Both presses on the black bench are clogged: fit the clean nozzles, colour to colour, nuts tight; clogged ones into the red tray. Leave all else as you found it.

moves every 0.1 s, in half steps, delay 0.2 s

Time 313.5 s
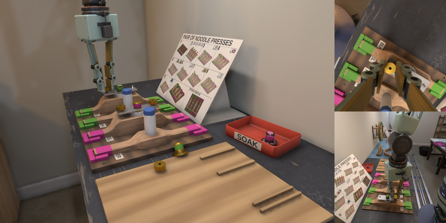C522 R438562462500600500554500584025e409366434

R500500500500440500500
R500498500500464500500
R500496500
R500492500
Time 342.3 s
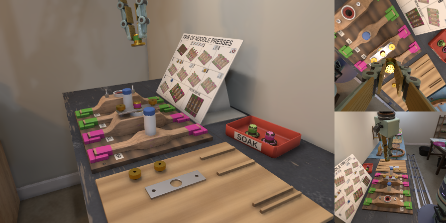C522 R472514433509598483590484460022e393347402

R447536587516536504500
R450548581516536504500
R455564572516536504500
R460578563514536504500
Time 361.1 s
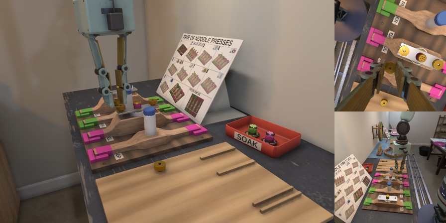C522 R458553407501600498569501573025e418358397

R465492600506428503500
R463494600506428503500
R461498599504426503500
R463502600504426503500
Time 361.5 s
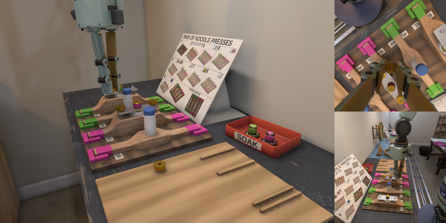C522 R451551429501600498520502598025e411357410

R465504600503430505500
R463508598505440505500
R466516592506454503500
R476528563506472503500
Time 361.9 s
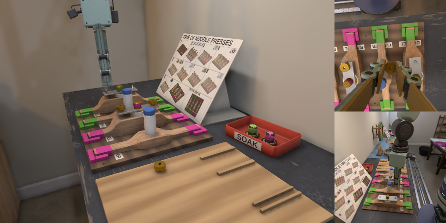C522 R443551450501600498467503594025e405359423

R487538532506488503500
R496526512
hold
hold
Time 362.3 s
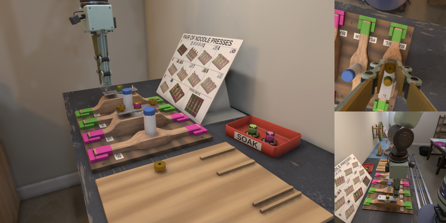C522 R438558462500600499450501587025e406364432

R500502500500500500500
R500502500
hold
hold
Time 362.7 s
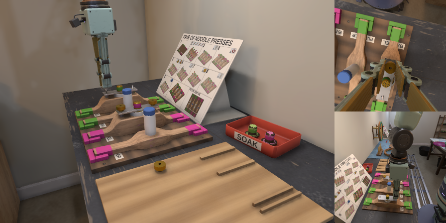C522 R438558462500600500450500587025e407364431

R500506500
R502512500
R502516500
R500514500
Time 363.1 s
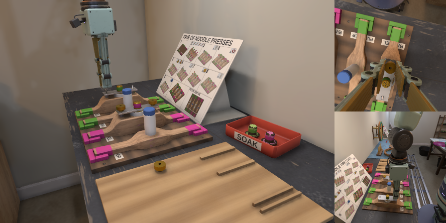C522 R438559462500600500450500587025e408364432

R500514500
R500512500
R500508500
hold
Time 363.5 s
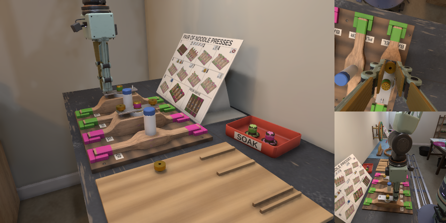C522 R438562462500600500450500587025e410366434

hold
R500504500500526500500
R500504500500554500500
R500504500500568500500
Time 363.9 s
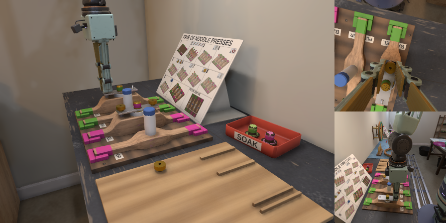C522 R438562462500600500457500590025e410366434

R500504500500576500500
R500504500500578500500
R500504502500578500500
R500504502500578500500
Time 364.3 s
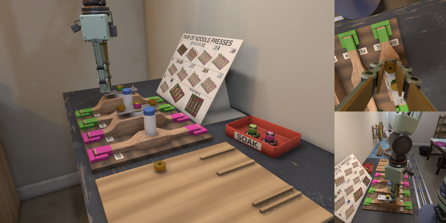C522 R438562462500600500511500599025e410366434

R500504502500578500500
R500504500500578500500
R500504500500578500500
R500504502500580500500
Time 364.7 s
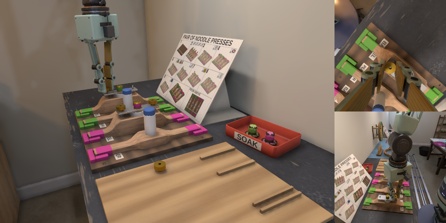C522 R438562462500600500565500576025e410366434

R500504502500582500500
R500504502500582500500
R500504500500578500500
R502504500500578500500
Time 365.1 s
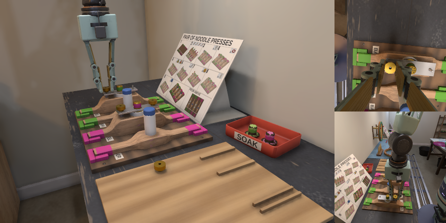C522 R438562462500600500597500524025e410366434

R502504500500578500500
R502504502500578500500
R500504502500578500500
R500504500500578500500
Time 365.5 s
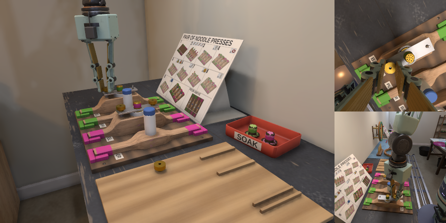C522 R438562462500600500594500465025e410367434

R502504500500578500500
R502504500500580500500
R502504500500580498500
R502502500500580500500
